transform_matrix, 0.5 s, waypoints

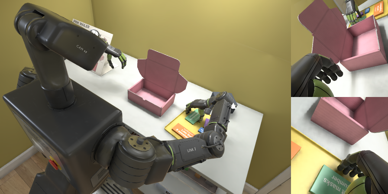R 601 -214 841, 0 0 -100, 18 98 0, 68, tips 15 5 125, 21 88 125, 4 89 125, -13 90 121, -27 92 108. L 550 317 968, 9 -19 -98, -43 88 -21, 52, tips 15 -13 124, 21 -80 125, 4 -80 125, -13 -81 122, -27 -83 109. Base. Camera -123 -347 1565, 62 41 -67, 59 -80 7
right matrix: -0.983 0.184 0.001 0.601 0.184 0.983 0.002 -0.214 -0.001 0.003 -1.000 0.841; gripper: 0.068; thumb: 0.015 0.005 0.125; index: 0.021 0.088 0.125; middle: 0.004 0.089 0.125; ring: -0.013 0.090 0.121; little: -0.027 0.092 0.108
left matrix: -0.899 -0.430 0.086 0.550 -0.439 0.878 -0.190 0.317 0.006 -0.209 -0.978 0.968; gripper: 0.052; thumb: 0.015 -0.013 0.124; index: 0.021 -0.080 0.125; middle: 0.004 -0.080 0.125; ring: -0.013 -0.081 0.122; little: -0.027 -0.083 0.109
base: 0.000 0.000 0.000

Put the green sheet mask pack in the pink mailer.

right matrix: -0.983 0.184 0.002 0.600 0.184 0.983 0.003 -0.214 -0.001 0.003 -1.000 0.836; gripper: 0.070; thumb: 0.015 0.004 0.125; index: 0.021 0.090 0.125; middle: 0.004 0.090 0.125
left matrix: -0.899 -0.430 0.086 0.550 -0.439 0.878 -0.191 0.317 0.007 -0.209 -0.978 0.967; ring: -0.012 -0.081 0.122
